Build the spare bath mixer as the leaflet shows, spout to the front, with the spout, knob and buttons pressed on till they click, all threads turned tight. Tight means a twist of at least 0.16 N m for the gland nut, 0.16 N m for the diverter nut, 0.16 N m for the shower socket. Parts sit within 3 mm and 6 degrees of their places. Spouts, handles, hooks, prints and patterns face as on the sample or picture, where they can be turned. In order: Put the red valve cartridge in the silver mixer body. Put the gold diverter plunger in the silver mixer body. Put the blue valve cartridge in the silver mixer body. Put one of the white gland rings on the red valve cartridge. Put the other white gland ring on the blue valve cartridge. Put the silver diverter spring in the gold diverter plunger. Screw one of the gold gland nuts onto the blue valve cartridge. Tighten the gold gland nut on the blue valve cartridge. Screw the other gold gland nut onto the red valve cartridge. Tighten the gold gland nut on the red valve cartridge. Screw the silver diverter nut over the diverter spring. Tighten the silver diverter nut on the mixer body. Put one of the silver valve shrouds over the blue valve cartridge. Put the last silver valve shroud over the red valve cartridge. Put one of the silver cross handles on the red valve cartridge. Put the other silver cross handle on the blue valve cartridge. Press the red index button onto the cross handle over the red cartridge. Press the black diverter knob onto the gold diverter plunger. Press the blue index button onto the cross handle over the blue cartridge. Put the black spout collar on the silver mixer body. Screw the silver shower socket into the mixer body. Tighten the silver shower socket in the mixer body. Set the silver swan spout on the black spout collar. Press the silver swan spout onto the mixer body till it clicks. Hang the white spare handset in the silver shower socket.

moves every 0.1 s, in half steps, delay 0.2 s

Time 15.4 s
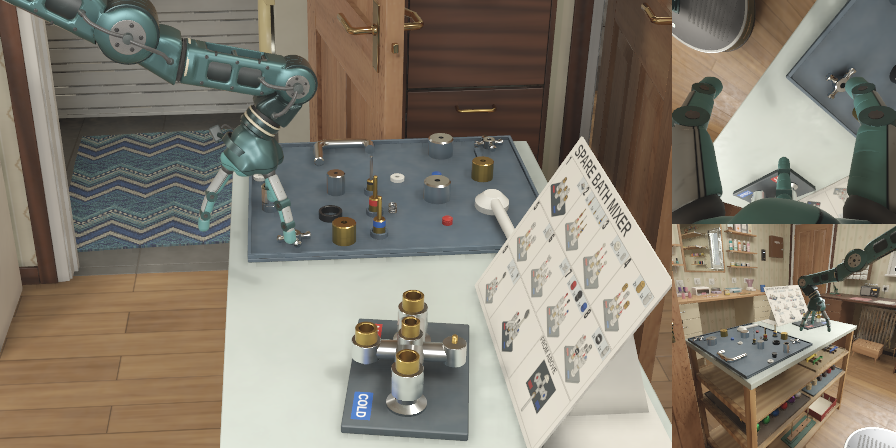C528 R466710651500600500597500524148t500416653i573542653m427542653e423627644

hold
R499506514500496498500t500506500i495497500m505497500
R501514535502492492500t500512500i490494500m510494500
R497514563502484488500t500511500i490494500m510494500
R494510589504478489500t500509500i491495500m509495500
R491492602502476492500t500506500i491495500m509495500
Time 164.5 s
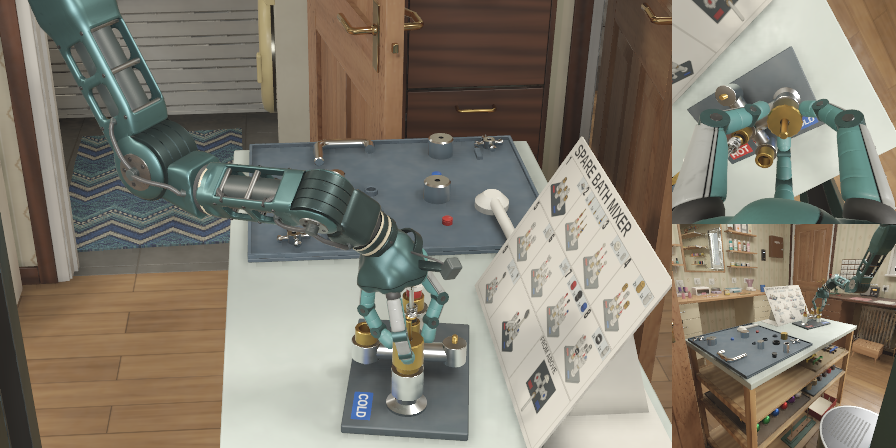C528 R524706557520598491420511441042t500470653i526515653m475514652e442653587

R500500500478394510500
R500500500478392510500
R500500500478394512500
R500498500478396512500
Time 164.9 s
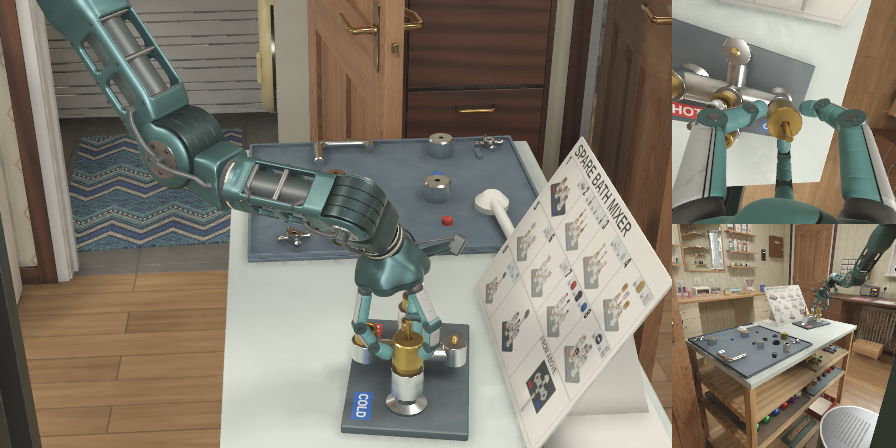C528 R524707557521597491486493401044t500469652i526515652m474515652e453644580

R500498500478396512500
R500500502478394512500i501501500m499500501
R500500502478394512500
R500498502478396510500t500499500
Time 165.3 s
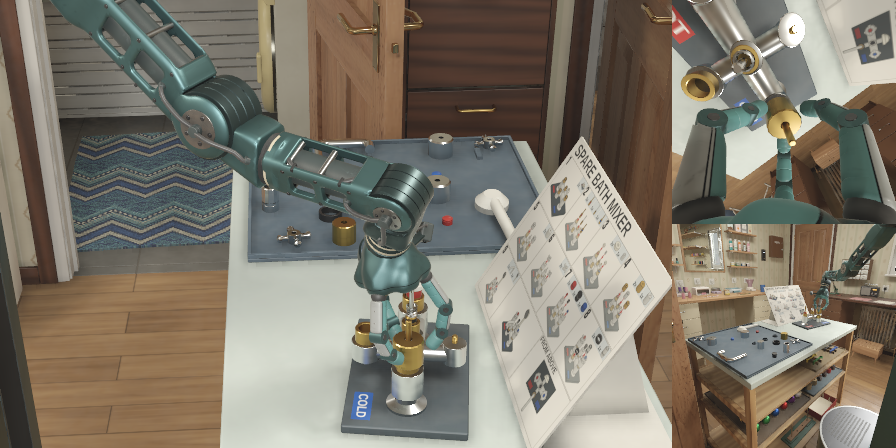C528 R524707557521597491560480423045t500469652i527515652m474515652e465632579

R502498502478396510500
R500500502478394512500
R500500500478394512500
R500500500478396510500
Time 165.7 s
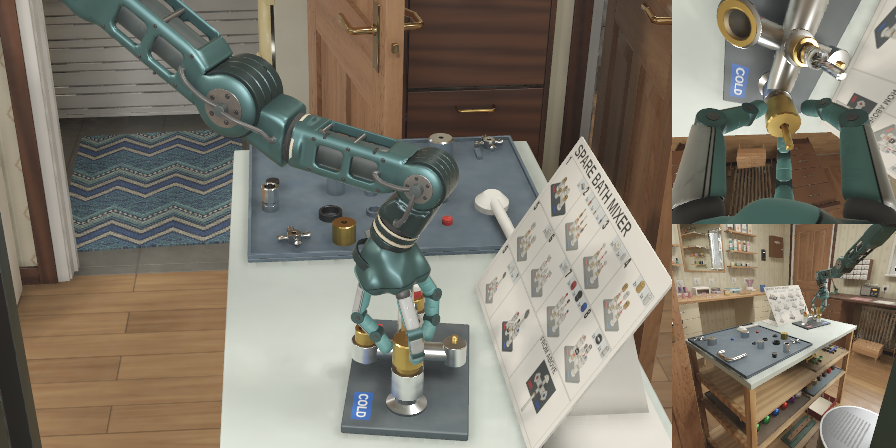C528 R524706557521597491596478482046t500468653i528516652m473516652e469629582

R500500500476396510500
R498500500476396510500
R498500502478396510500
R498500502478396510500
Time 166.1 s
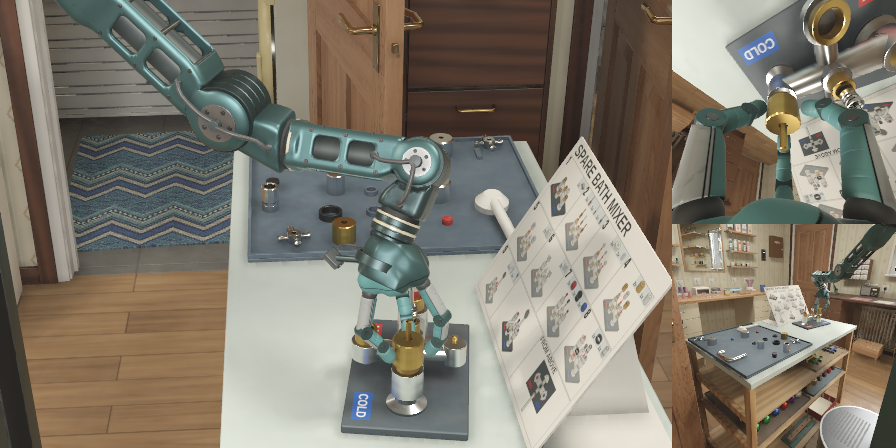C528 R524706557520597491575490565047t500468653i528516652m473516652e463641593

R498500502478394510500
R498502500478394510500
R498502500478396508500
R498500498478404508500
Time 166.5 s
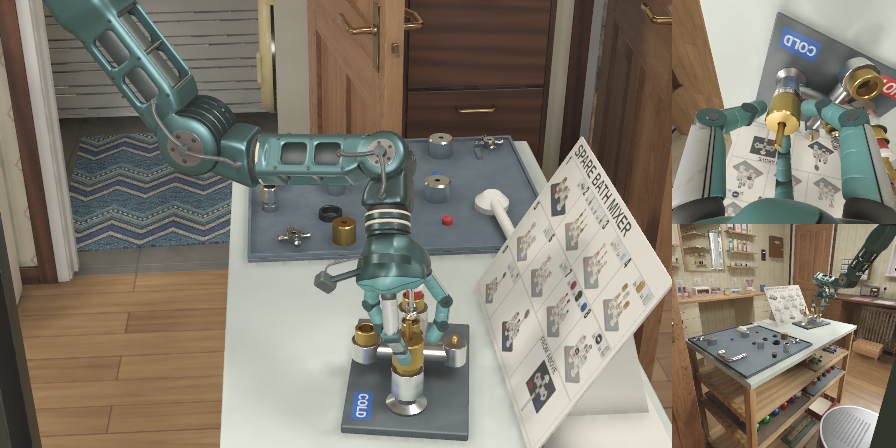C528 R524706557520598492506507600047t500468653i528516652m473516652e450651598

R500500498486438504500
hold
R500500500
R500500500500500500500
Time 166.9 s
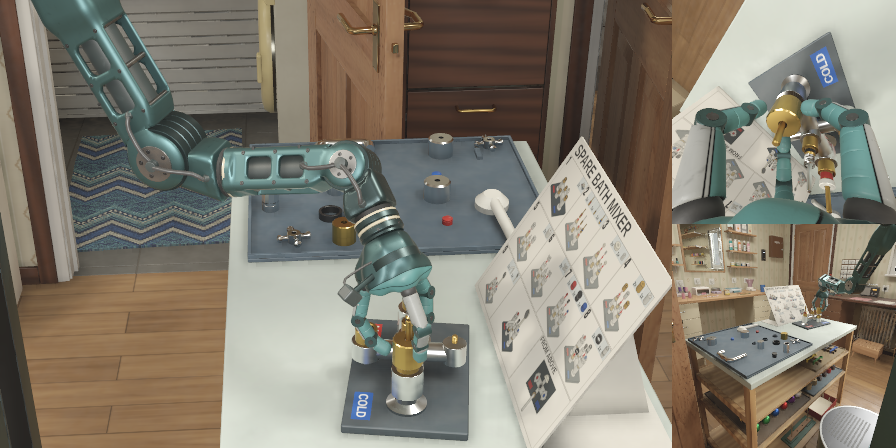C528 R524706557521597491461517591047t500468653i528516652m473516652e443656598

hold
hold
R500500500500502500500t500503500i498499500m502499500
Rt500505500i496498500m504498500
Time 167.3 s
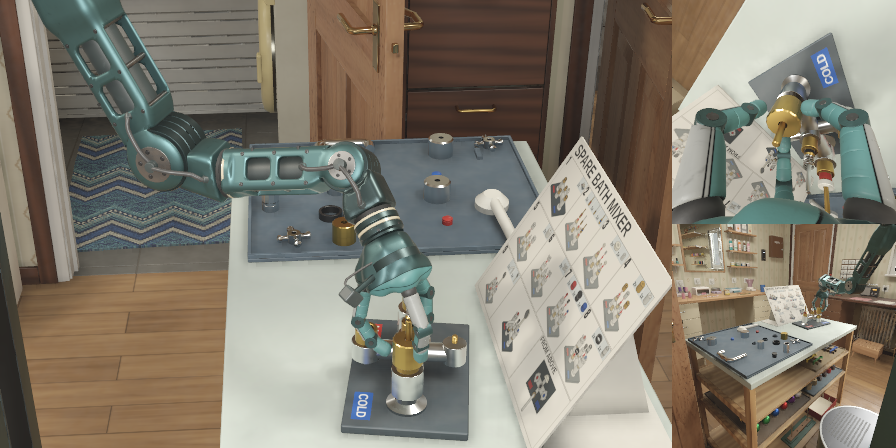C528 R524706557521597491461517590047t500468653i528516652m473516652e442656598

R500500502500504500500t500505500m504498500
R500500502502510498500t500505500i496498500m504498500
R500500502510544496500t500501500i501500500m504498500
R500500500518584492500m501499500
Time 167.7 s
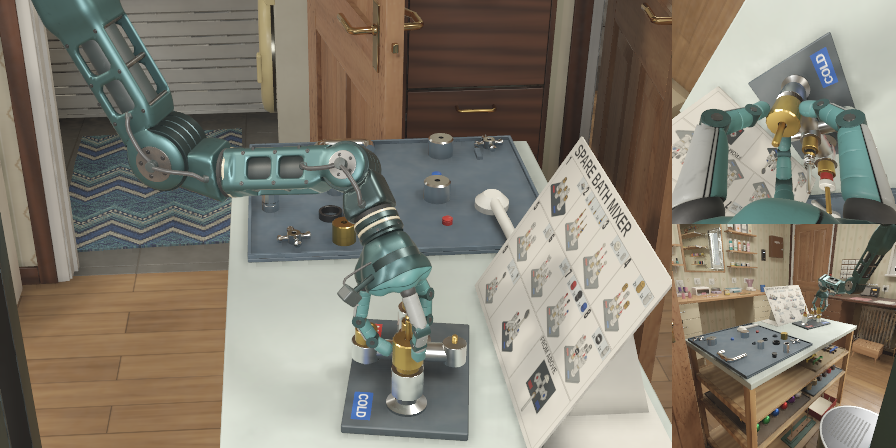C528 R524706557521597491464516592039t500472653i525515653m476514652e442656599

R502500500522602490500t500511496i488493495m511494495
R502500500522606490500t500520491i476486488m522487488
R500500500522606492500t500525488i471483484m528484483
R500500500522606490500t500527487i469482481m530482480
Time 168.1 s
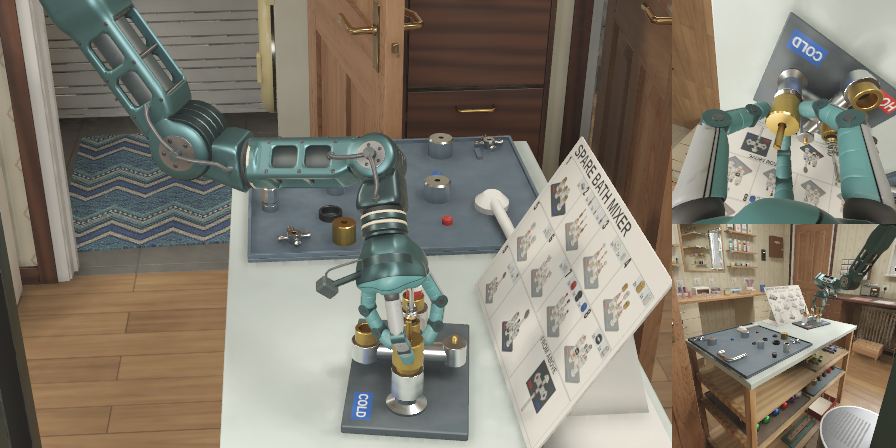C528 R524707557521597491522504597037t500473653i524514652m478513652e450651598

R500498502524604490500t500523489i472484484m527484483
R502498502524604490500t500519492i477486488m523487487
R502498502524604488500t500519492i476486487m525485485
R502498502522606488500t500522490i473484484m528483482
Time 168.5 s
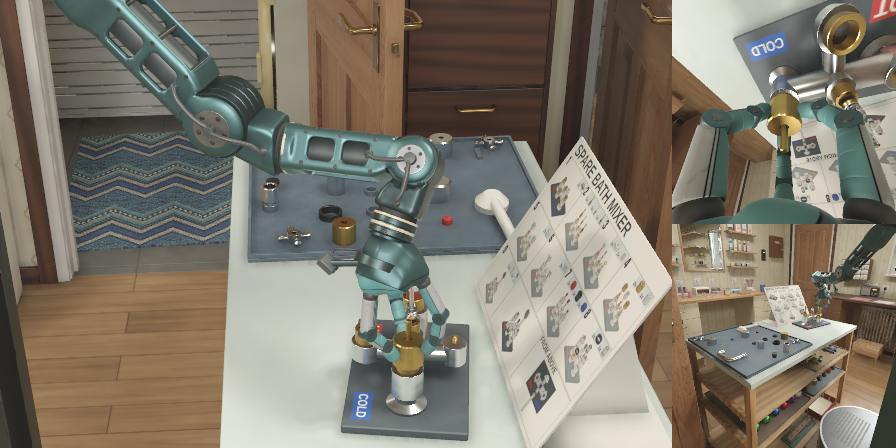C528 R523707556520598491589486544035t500475651i523513652m478513652e466637590

R504500502522606488500t500524489i470483481m531482479
R504500502522604488500t500522490i471484483m530482481
R504500500524604486500t500518493i476486487m526485485
R504500500524606486500
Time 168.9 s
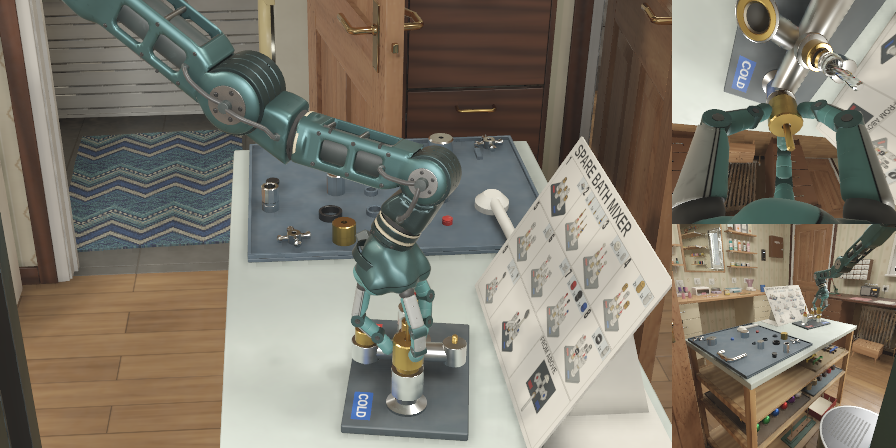C528 R523706557519598490592479466034t500475651i523513652m478513652e471627582

R504502500522606486500
R504502500522604486500t500521491i472484483m528484483
R504502500522604486500t500519492i475486486m525485486
R504502500522604486500t500521491i472484483m527484484
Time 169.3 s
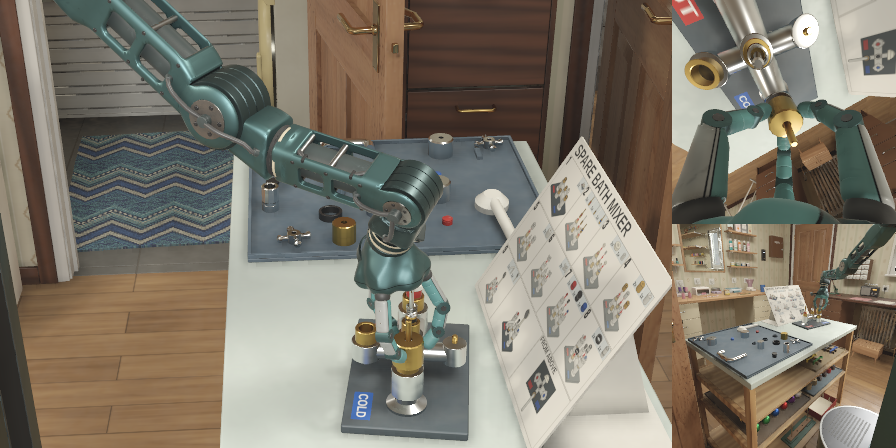C528 R523706557519598490547482414035t500475651i523513653m478513652e466631578

R504500500522604486500t500519492i475486486m524486487
R504500500522606486500t500522490i472484483m527484485
R504502500520606486500t500524488i469483480m529483482
R504502500520608486500t500526487i468482479m531482481
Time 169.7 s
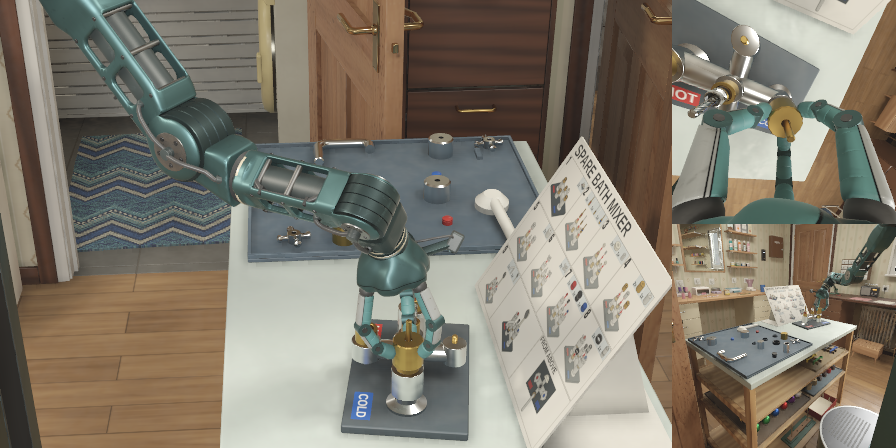C528 R523706557518598491463499407035t500474652i523513653m478513651e451646581

R504500498520608486500i467482478
R504500500520600486500i468482479
R506500498512566490500
Rm526485483
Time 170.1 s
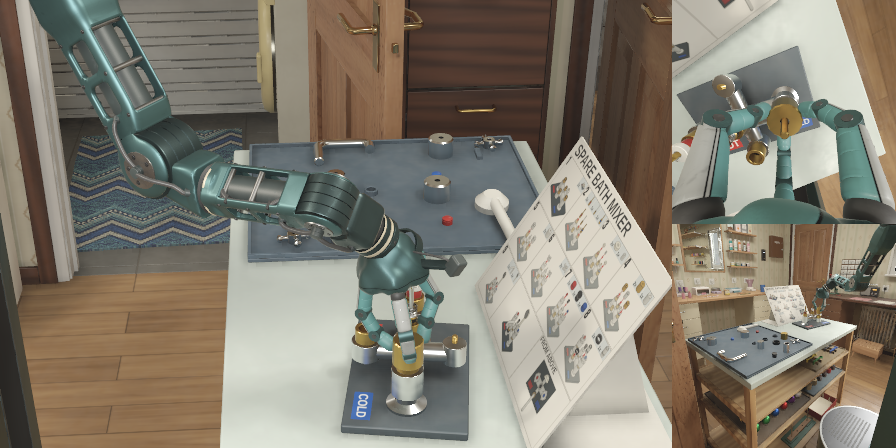C528 R523707558519598492410515459034t500475652i525515652m482511650e440655589

Ri465480478m527484483
hold
Rt500519491i473485485m522487488
R502500496498504498500t500507498i490495497m508495497
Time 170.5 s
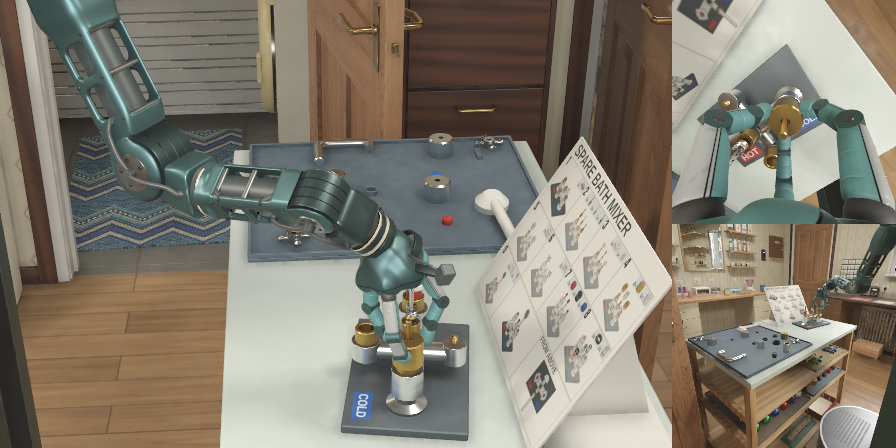C528 R523707557520598493407517469034t500475652i524514652m480512651e439656590

R502500496498506500500t500499500i501500500m501500500
R502500496498504500500t500499500i501501500m499500500
R502502498498500500500t500498500i502501500
R502502498i502501500m500500499
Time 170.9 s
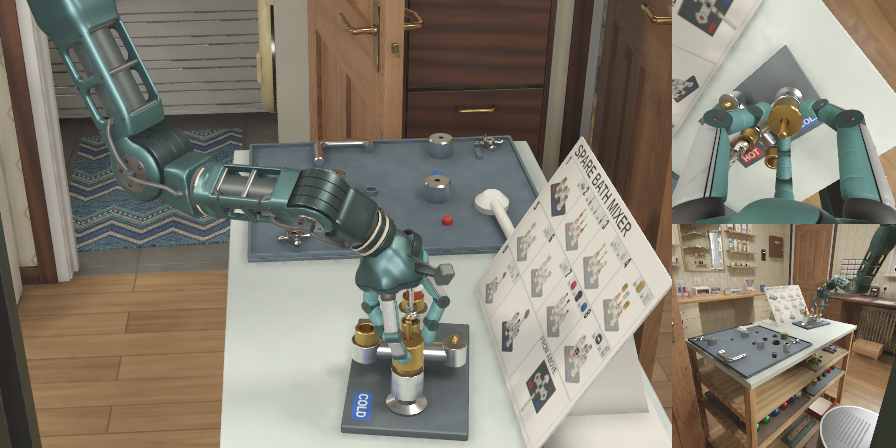C528 R524706557521598492406517471039t500473652i526515653m477513651e439656591

R500498498t500494500i505503500m497502500
R500478498t500493500m494503501
R498456502500498500500t500494500m493504501
R494436512500488500500m496503501
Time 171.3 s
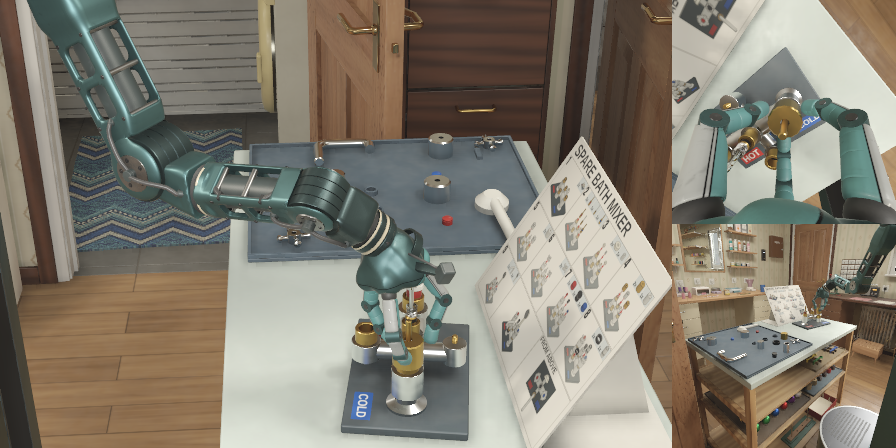C528 R524704557521597491406517471048t500468652i530517653m473515652e439656591

R488430526502476498500
R483444554504470498500
R479464582504470496500
R479486602504472496500
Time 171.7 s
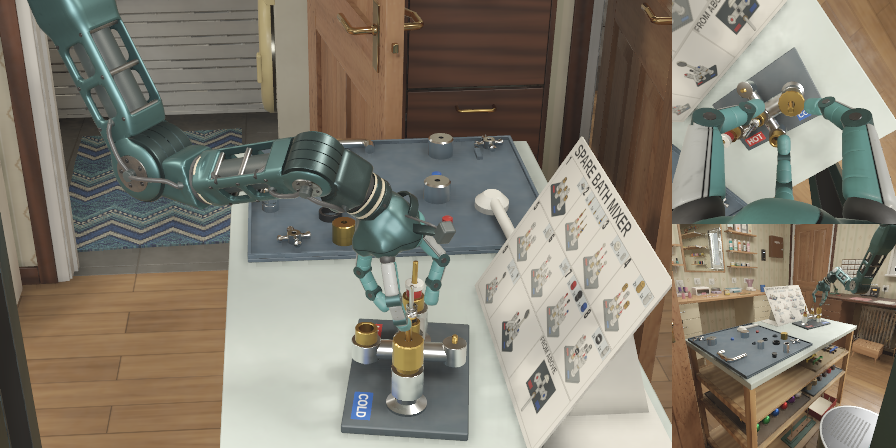C528 R522691563523597496412519457054t500465653i531518653m469518652e438656591

R477500610504474498500
R479510612502474498500
R479516610502476498500
R479518610504478498500
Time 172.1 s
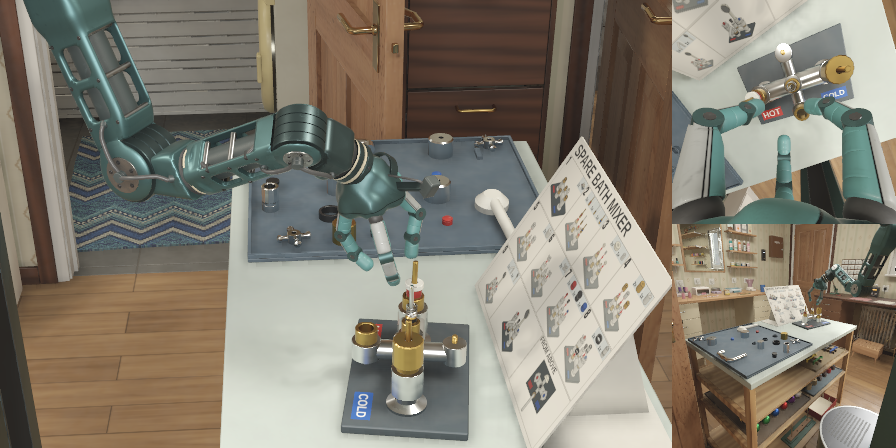C528 R517689583526597502421522443054t500465653i531518653m469518652e433659597

R479520608504476498500
R481524608502476498500
R481526610502476498500
R481526608502476500500
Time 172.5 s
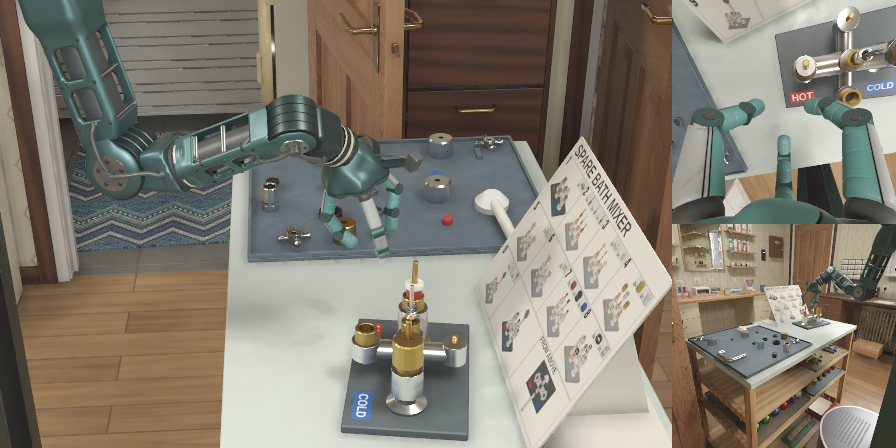C528 R512694610527596508434524429054t500465653i531518653m469518652e424663606

R483528608502474500500
R483532606504474498500
R483534606504474498500
R485534606504474498500
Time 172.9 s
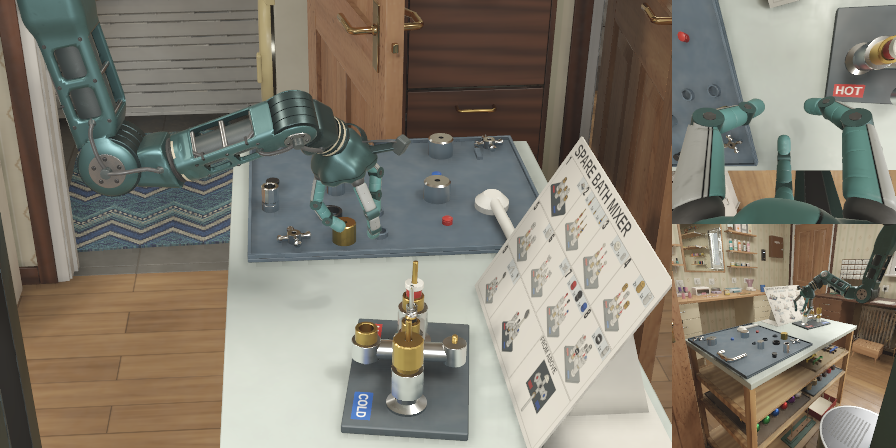C528 R508701634525596514449525418054t500465653i531518653m469518652e420664611

R487534608502474500500
R489536606504474500500
R491536604504472500500
R491536592504472500500
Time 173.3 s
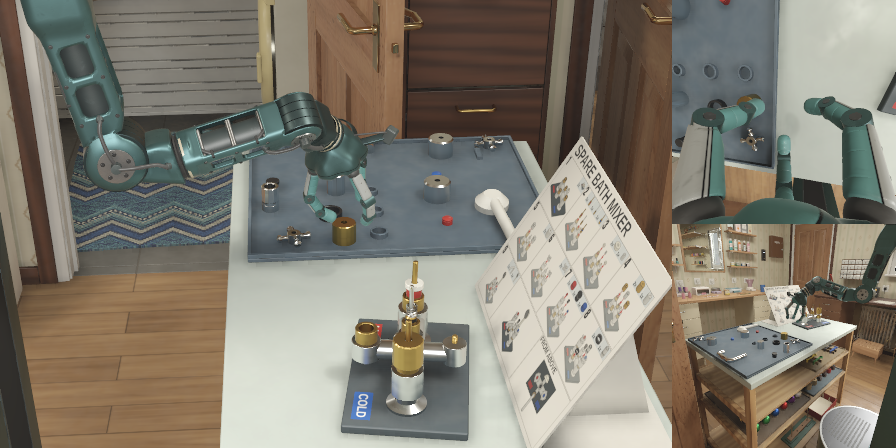C528 R505708657522595520466527410054t500465653i531518653m469518652e422663614

R495534572504474500500
R497534542504482502500
R500530516504490502500
R500520502502494500500
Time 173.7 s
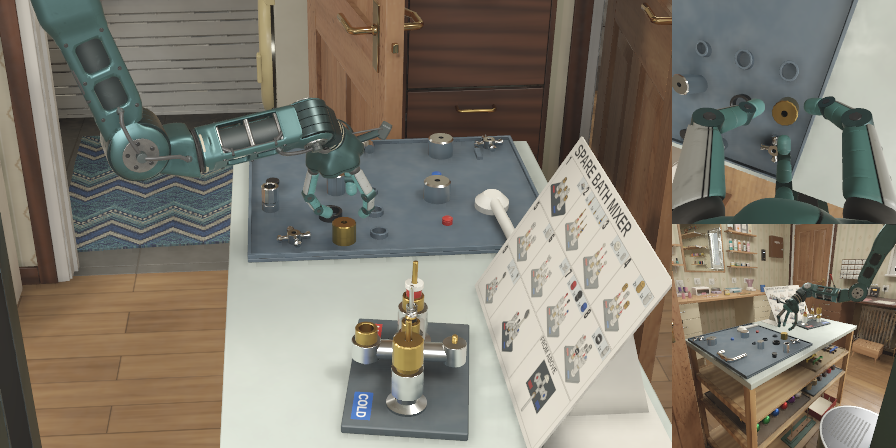C528 R504716673517595525482528406054t500465653i531518653m469518652e429661619

R500510498
hold
hold
hold
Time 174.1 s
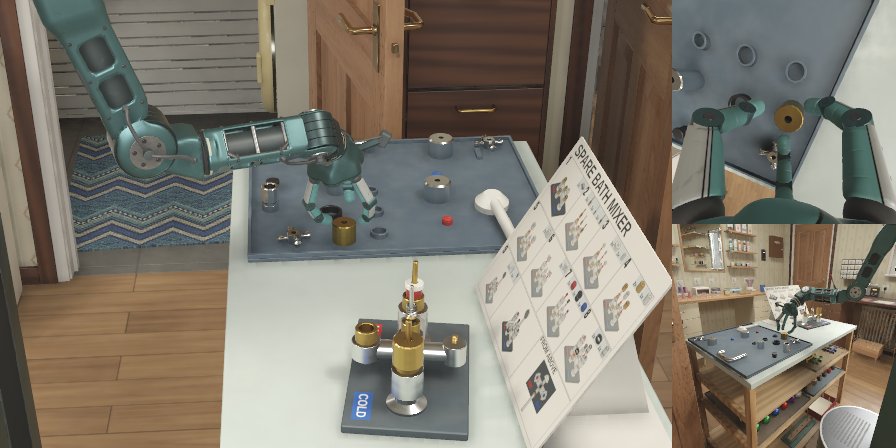C528 R504719673516595526485529406054t500465653i531518653m469518652e430661619

R496520496
R492536492
R492536492
R496526496
R500516500
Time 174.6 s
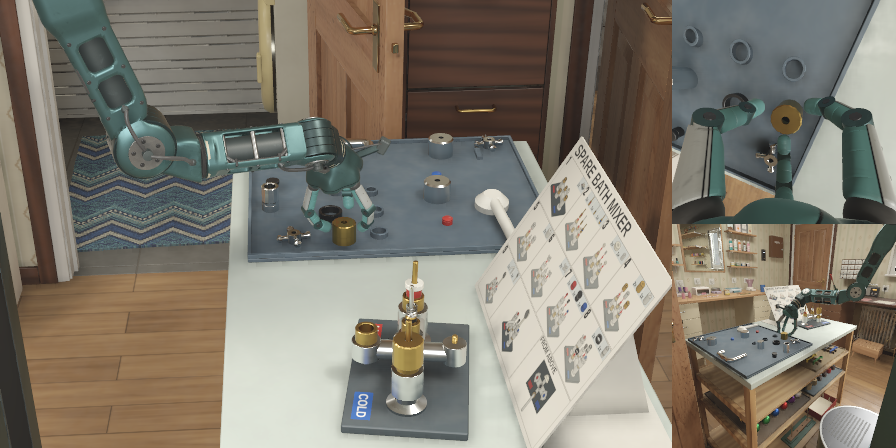C528 R503724672516595526485529406054t500465653i531518653m469518652e429661619

R500508502
hold
R500500500
hold
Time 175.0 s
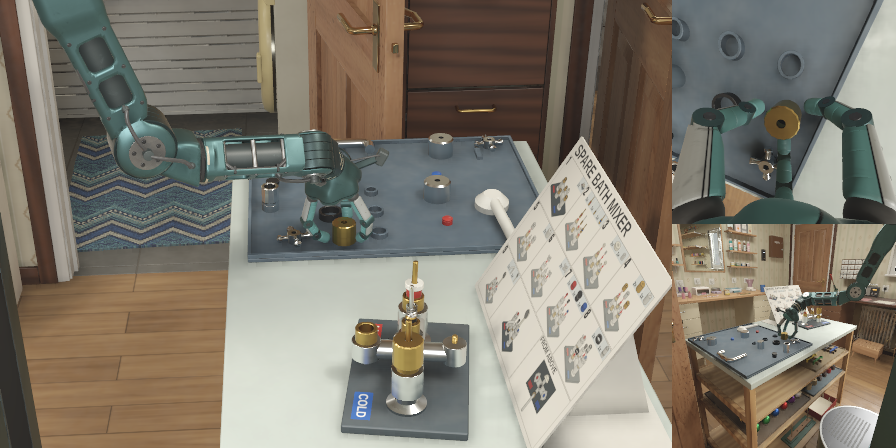C528 R502727672516595526485529406054t500465653i531518653m469518652e430661619

hold
Rt500505500i495497500m504497500
hold
Rt500505500i495497500m504497500
Rt500505500i495497500m504497500
Rt500505500i495497500m504497500
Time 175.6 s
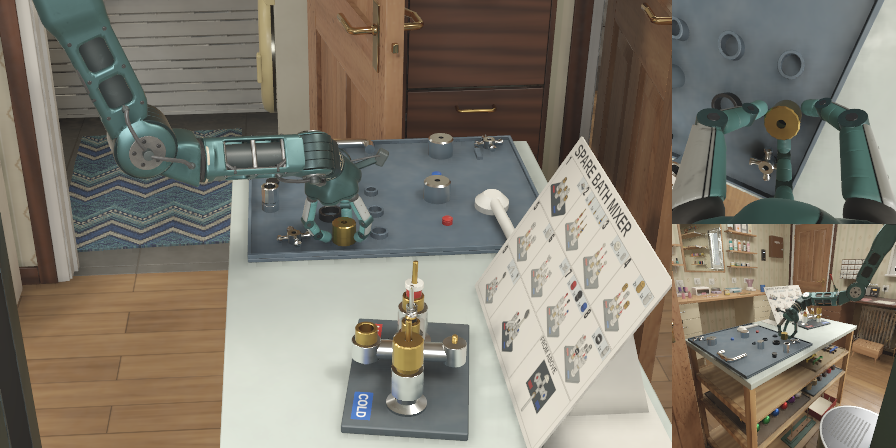C528 R502727672516595526485529406044t500470652i527515653m473516652e430661619

Rt500502500i495497500m504497500
Rt500502499i498499499m502499499
Rt500505498i493496497m506496497
Rt500510496i489494494m511494495
Rt500511496i487492494m513492495
R500492500
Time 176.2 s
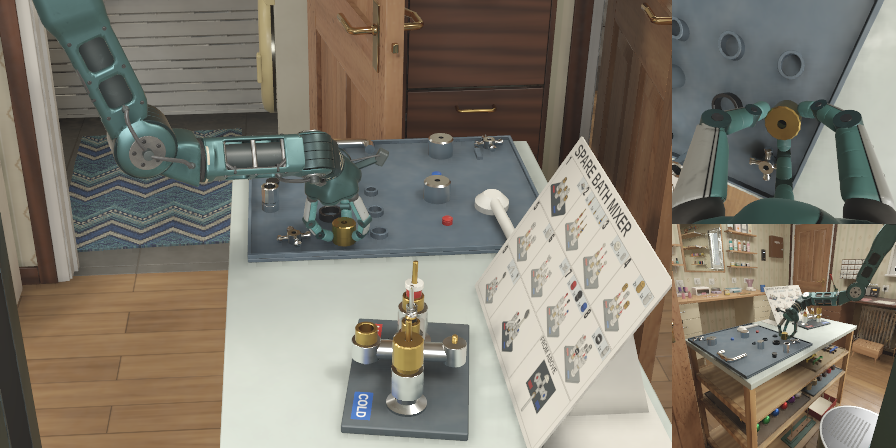C528 R502727672516595526485529406038t500473652i523513653m476514652e430661619

R500480500
R498472496500506498500
R496470488500514496500
R492470464498522494500
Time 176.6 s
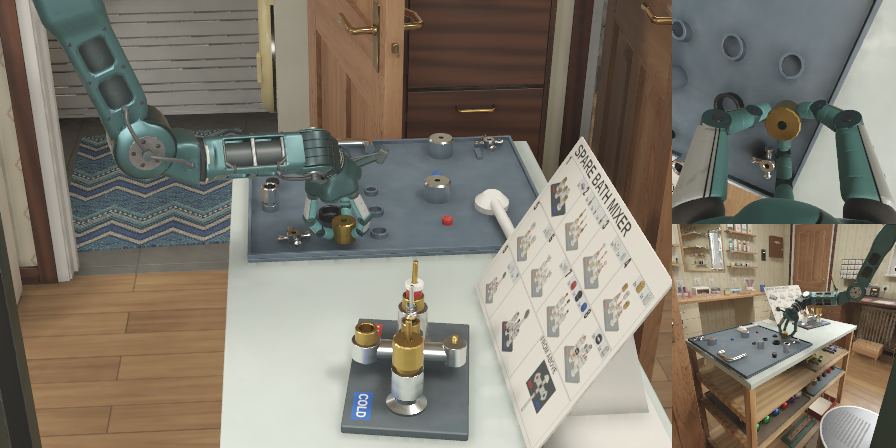C528 R503724672517595526484529406037t500474652i523513652m476514652e428662618

R491470430498528492500
R487472404498532490500
R485472394498532490500
R483474390498532490500
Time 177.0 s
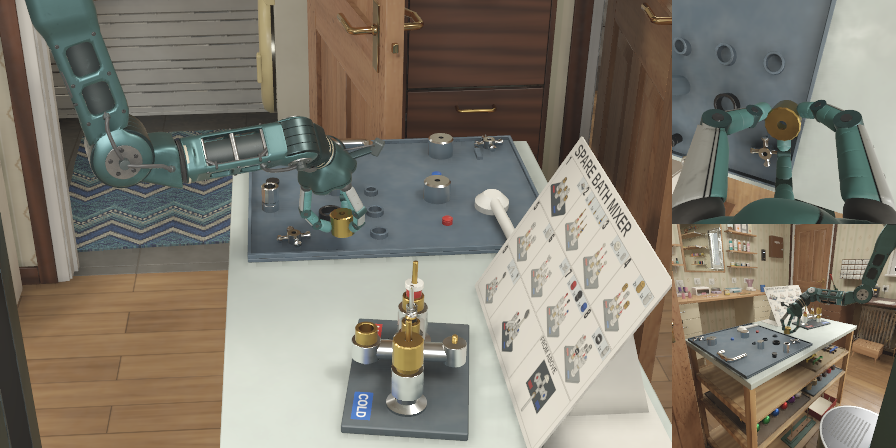C528 R501718661526594522469529409037t500474652i523513652m476514652e416664613

R485476390496530492500
R485476390496530492500
R485476390496530492500
R485476390494530492500
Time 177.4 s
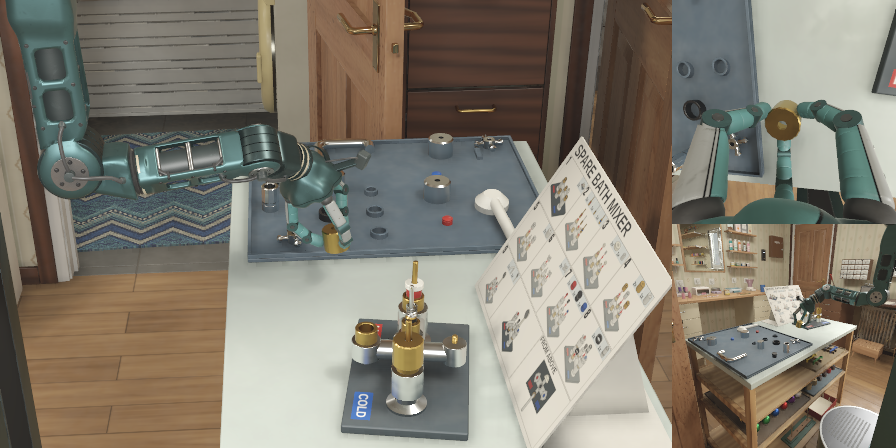C528 R498712637536592513452531418037t500474652i523513652m476514652e401665610

R485476390494530492500
R485476390496530492500
R485476390496528492500
R487476388494528494500
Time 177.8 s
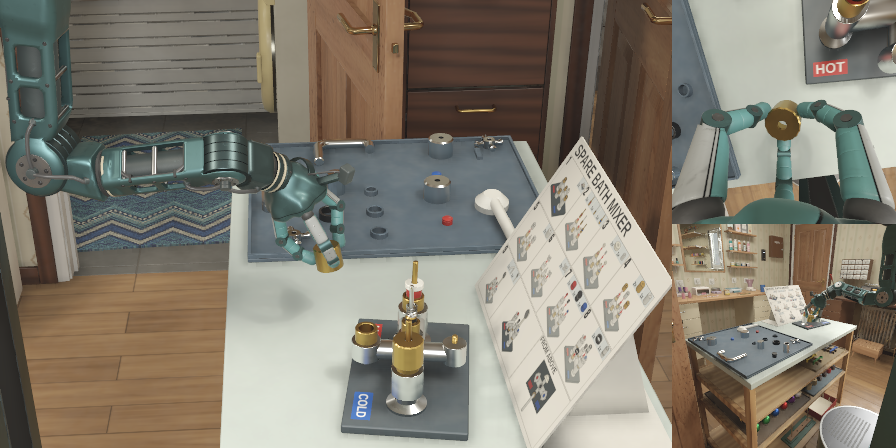C528 R496707616543590504438532428037t500474652i523513652m476514652e395664612

R485476390494530494500
R485476390494530492500
R485478390496530492500
R487476388496530492500
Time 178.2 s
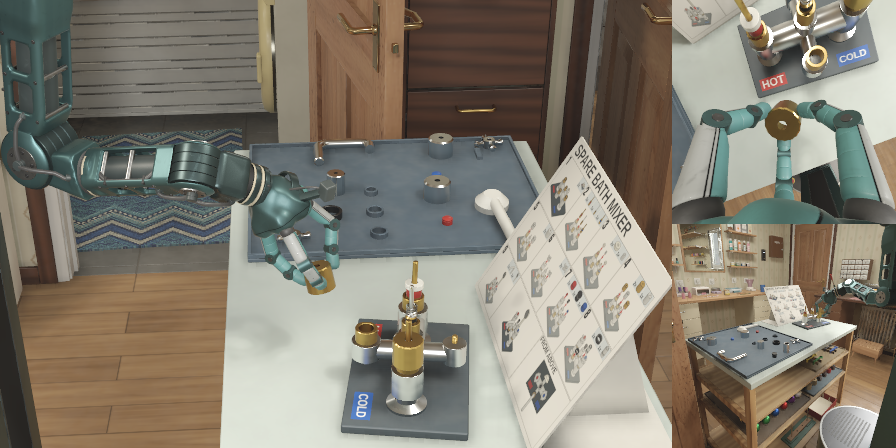C528 R492701590547588490425535444037t500474652i523513652m476514652e394664618

R485476388496528494500
R485476390494528494500
R485476390494530492500
R485476392496528492500
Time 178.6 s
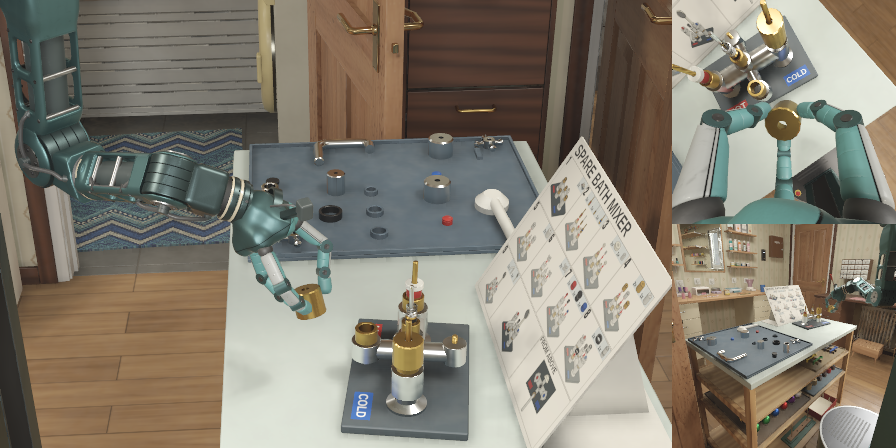C528 R489696565549584478417538460037t500474652i523513652m476514652e400665616

R485476396496526492500
R487480410496524494500
R489486432498518496500
R493490458498512498500
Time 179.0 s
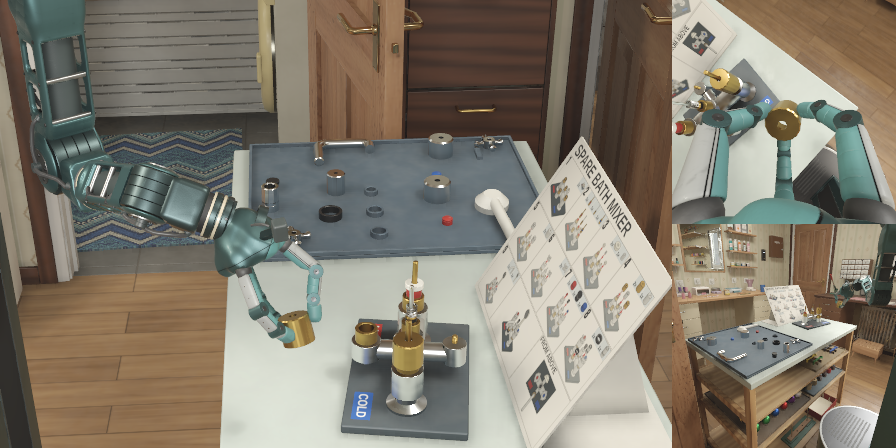C528 R486691542549581466413543476037t500474652i523513652m476514652e406665610

R498494482
hold
R500500502
Ri488493495m513492494
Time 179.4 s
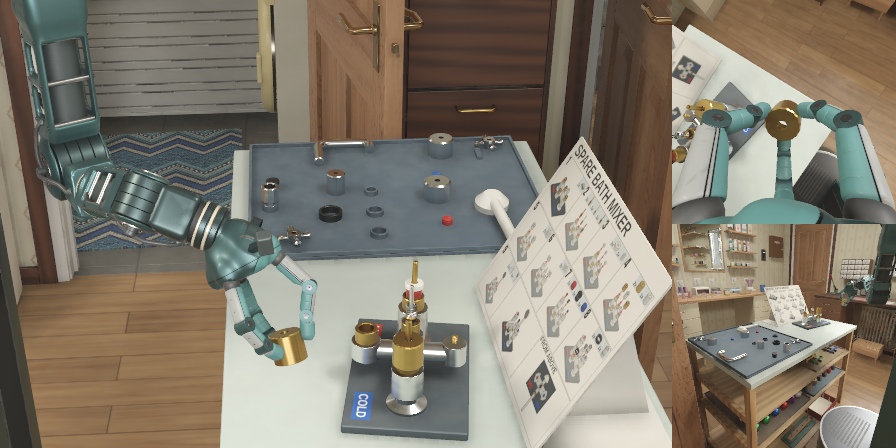C528 R485690534547580462412544482037t500474652i523513652m476514652e407665608

hold
hold
B500500506
B500500516
B500500529
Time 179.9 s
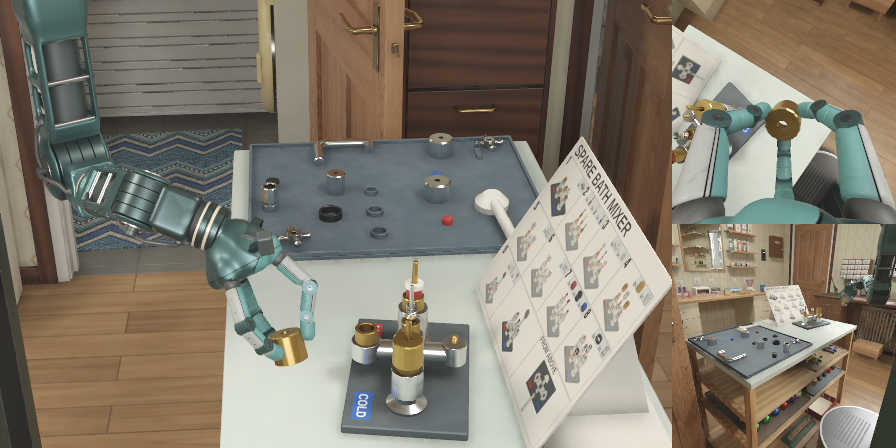C528 R485690534547580462412544482036t500474652i523513652m476514652e407665608

R500498502 B500500541
B501500551
R502500504 B501500560
B501500566
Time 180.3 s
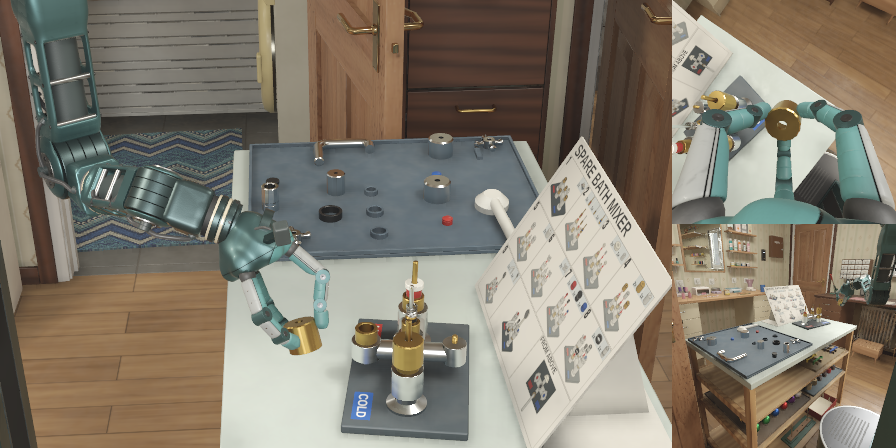C528 R491690544550580467414544474036t500474652i523513652m476514652e408665610

B500500572
B501500576
B501500579
B501500579
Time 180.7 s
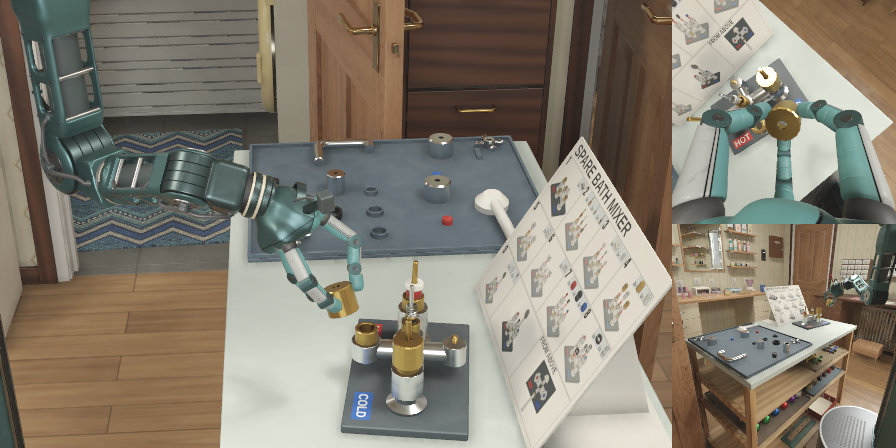C528 R503690567556580478421543457036t500474652i523513652m476514652e407665615

B500500577
B500500574
B501500569
B501500562
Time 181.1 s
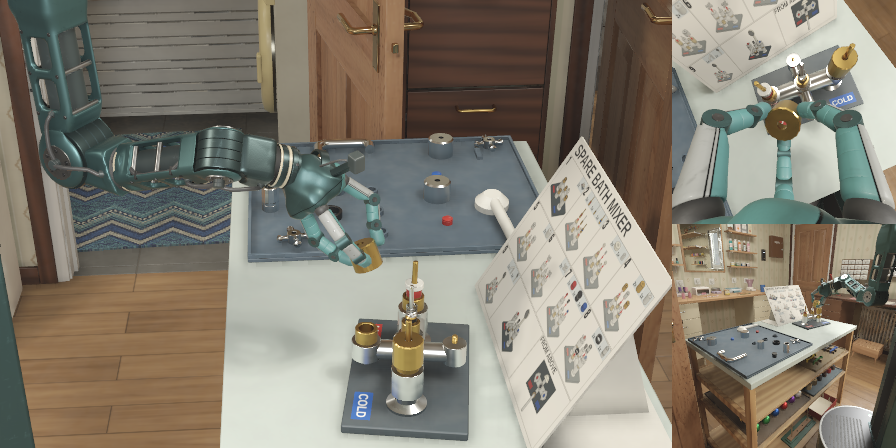C528 R510690596560580491433543440036t500474652i523513652m476514652e405665620

B501500553
B500500544
R500498497 B500500534
B500500521
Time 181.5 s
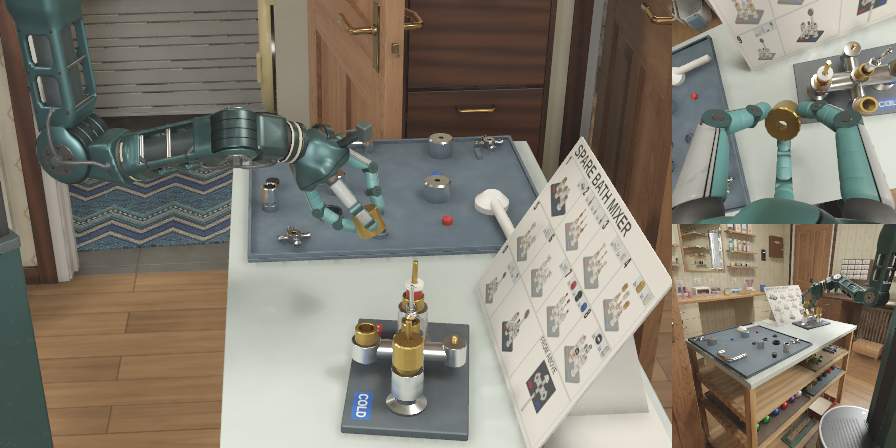C528 R511690618560580502445543429036t500474652i523513652m476514652e404665623

B500500510
hold
R501500499
hold
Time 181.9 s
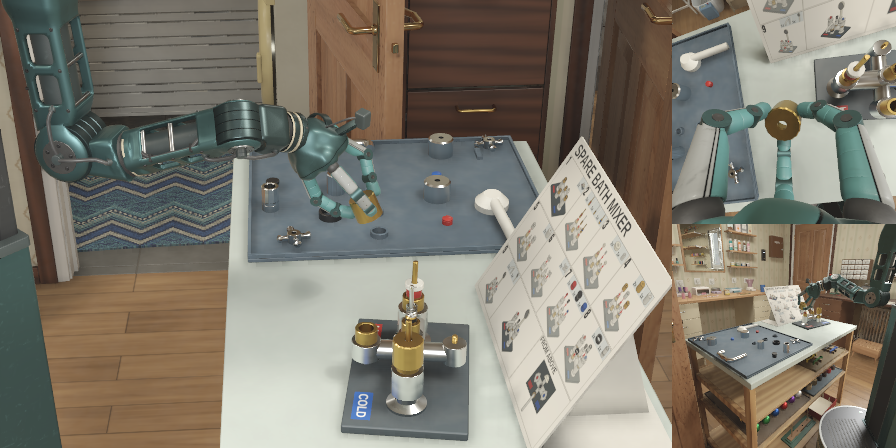C528 R510690625560580505449544426036t500474652i523513652m476514652e403665624

hold
hold
R501498499490492496500
R501498496479484490500
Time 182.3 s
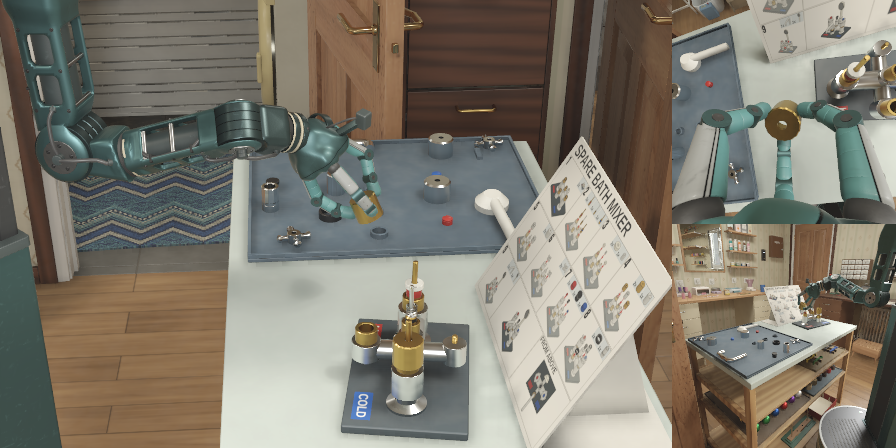C528 R510690624560580505449544426036t500474652i523513652m476514652e403665624

R503500494466474486500
R503500492457466483500
R504500490452462480500m512491494
R504500490450460479500m513491494
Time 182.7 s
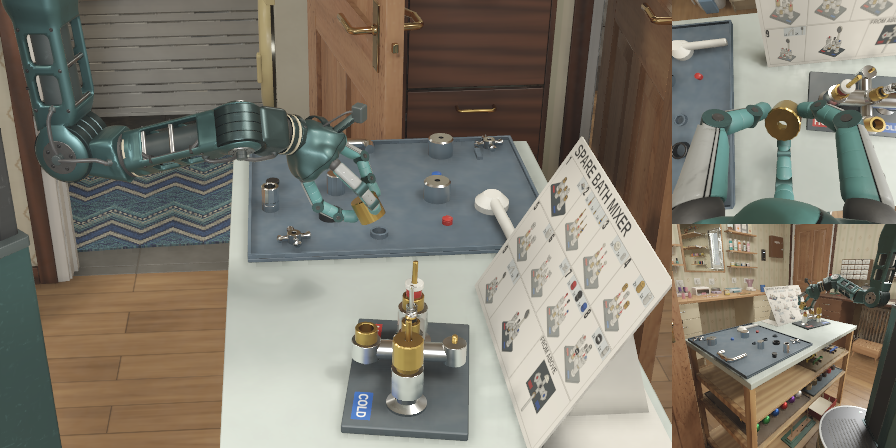C528 R511690623566575500464532412036t500474652i523513652m476514652e403665624

R503500489450460479500m512491494
R503498486452460478500m512491494
R503498486453458479500m512491494
R503498486452458480500m512491494
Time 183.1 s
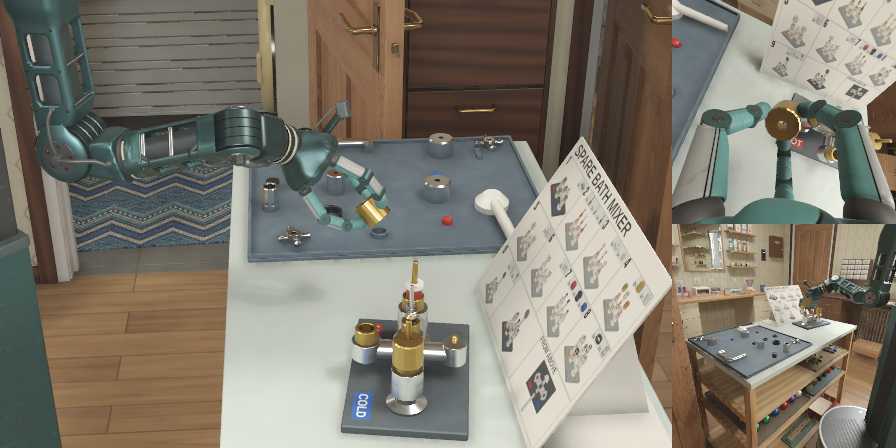C528 R512689620579561496498496400036t500474652i523513652m476514652e403665623

R504498484449458480500m512491494
R504498484450458479500m512491494
R503496483452458480500m512491494
R503496483452456483500m512491494
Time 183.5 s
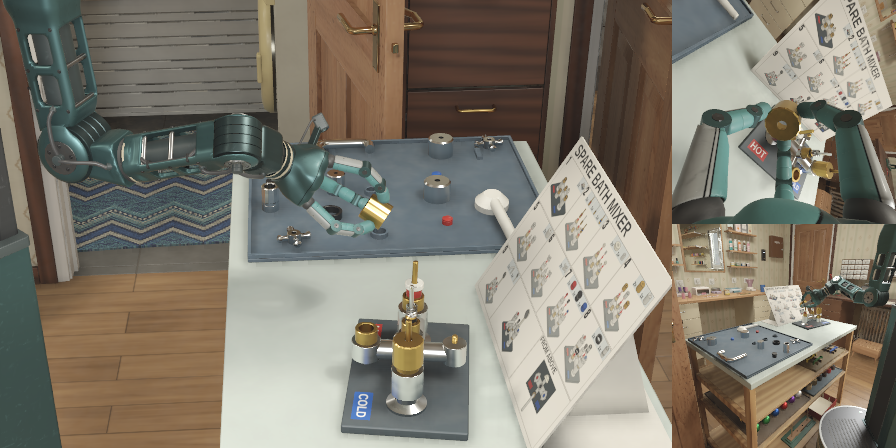C528 R513689617588547503525459412036t500474652i523513652m476514652e405665623

R504496482450456482500i489493496m512491494
R504496482450456482500m512491494
R506496480452456483500m512491494
R507494482453454485500i488493495m512491494
